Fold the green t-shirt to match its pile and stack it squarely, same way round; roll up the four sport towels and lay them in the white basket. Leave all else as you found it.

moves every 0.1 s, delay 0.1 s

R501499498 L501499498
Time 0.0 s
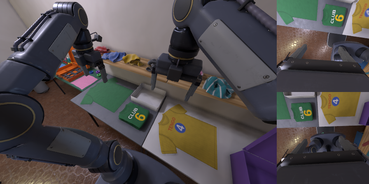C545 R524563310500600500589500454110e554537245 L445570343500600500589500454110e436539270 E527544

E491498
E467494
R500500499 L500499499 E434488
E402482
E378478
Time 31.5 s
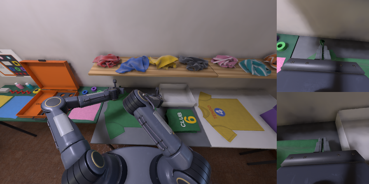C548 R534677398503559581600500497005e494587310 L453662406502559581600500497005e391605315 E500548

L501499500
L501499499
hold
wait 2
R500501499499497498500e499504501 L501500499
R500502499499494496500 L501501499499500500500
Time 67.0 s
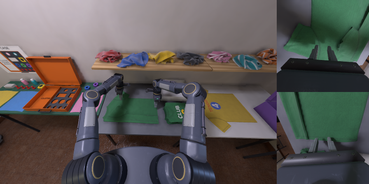C548 R536688372499596473505527596031e570591328 L454688395499598483495483402031e425613334 E500548

R500506516517500499500 L505506518511500499500
R500504513514500500500 L503505515509500500500
R500503510511500500500 L503504511507500500500e500507500
R501502506507500500500 L502502506505500500500e499505500
R500500502504500500500 L500500502
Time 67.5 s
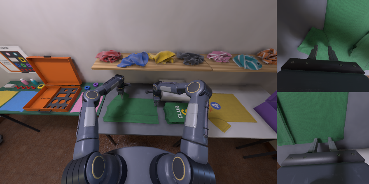C548 R537691380500600498505502600034e571587326 L456691404500600499495499400035e425615334 E500548

R500499499501500500503 L500498500
hold
hold
hold
hold
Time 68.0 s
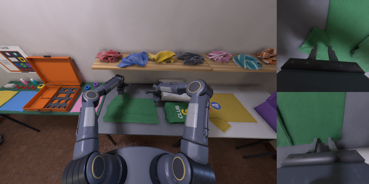C548 R536691380500600500505500600037e571586326 L456691404500600500495500400035e425614334 E500548

hold
B504500500
B515500500
B527500500
B532500500
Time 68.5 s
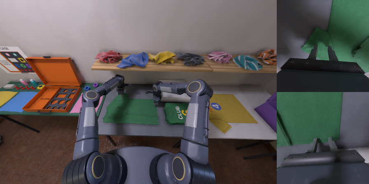C548 R537690381500600500505500600037e571587326 L456690405500600500495500400035e425614334 E500548

B525500500
B512500500
hold
hold
hold
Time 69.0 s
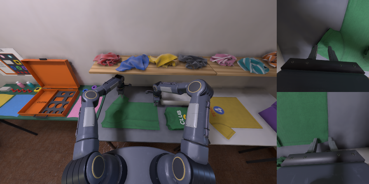C548 R537690380500600500505500600037e571586326 L456690404500600500495500400035e424613334 E500548

hold
hold
hold
R500500499
R500502500 L500502499
R500505500 L499506499
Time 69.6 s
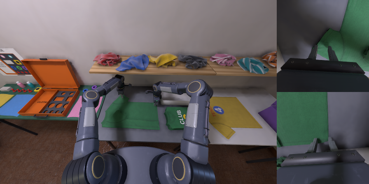C548 R536691380500600500505500600037e571586326 L456691404500600500495500400035e425614334 E500548

R500507500 L499507500
R500507500 L499506500
hold
R500500499
hold
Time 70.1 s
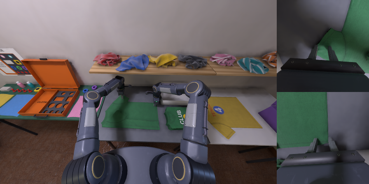C548 R537694381500600500505500600037e570589327 L456694404500600500495500400035e426616334 E500548

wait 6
R500500499 L500501499
R500502499 L500502499
R500503499 L500502498
R500502499501500500497 L500502498
R500502499501500500496 L500503499
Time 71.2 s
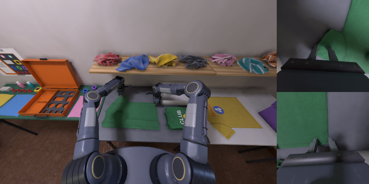C548 R537695381500600500505500600037e570589327 L456695404500600500495500400035e426616334 E500548

R500502499500500500509 L500503499
R500502499 L500503499
hold
hold
hold
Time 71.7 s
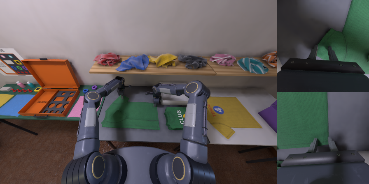C548 R537696381500600500505500600036e570590328 L456696405500600500495500400035e426617335 E500548

hold
R500501499500500500496 L500503498500500500497
R500502498
R500502497500500500490 L500502497500500500492
R500502497 L500502496
R500502497501500500497 L499502496500500500496
R500502496 L499502496
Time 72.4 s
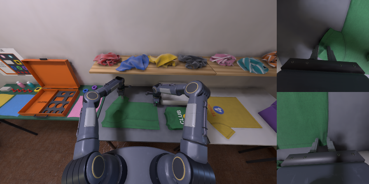C548 R536696380500600500505500600023e570589327 L456695404500600500495500400024e425616335 E500548

R500502497500500500495 L500503496500500500495
R500502496 L500502496
R500502497500500500495 L499502496499500500495
R500502496 L499502496
R500502497500500500496 L499503496500500500496
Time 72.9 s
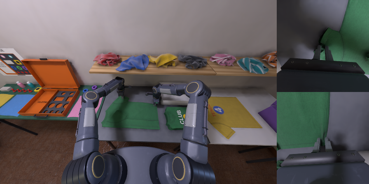C548 R536696379500600500505500600014e570589327 L456695403500600500495500400014e424615334 E500548

R500502496 L499503496
R500502496500500500497 L499502496499500500497
R500503496 L499502495
R500502496 L500503496500500500495
R500502495 L500503496
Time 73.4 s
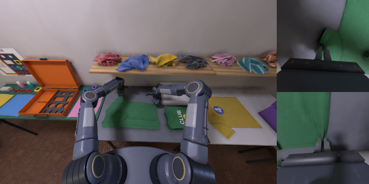C548 R536696378500600500505500600006e571588327 L456695402500600501495501400002e422615334 E500548

L500502496
R500503497
hold
L500503498
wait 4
R500500496501500500500 L499499495502500500500
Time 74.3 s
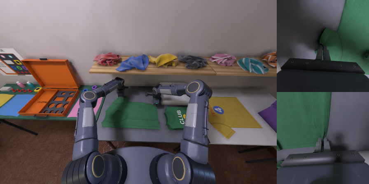C548 R536696378500600500505500600006e571588327 L456695401500600501495501400002e422614334 E500548

R500498495503500500500 L499495492504500500500
R501495494505500499495 L499489490507500500500
R501492494507500499500 L499484488510500500500
R500490494508500500500 L499482486511500499500
R500491494508500500500 L499483486511500499500
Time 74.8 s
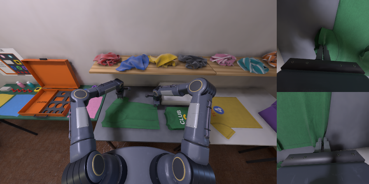C548 R536693375501600509505491599006e571582324 L455691397500599513495513401002e414606330 E500548

R500492495508500499500 L499485486510500500500
R500493494507500499500 L499485486510500500500
R500494494507500500500 L500485485510500499500e486481486
R501495494507500500500 L500486484509500499500
R500496494507500499500 L499486483507500499500
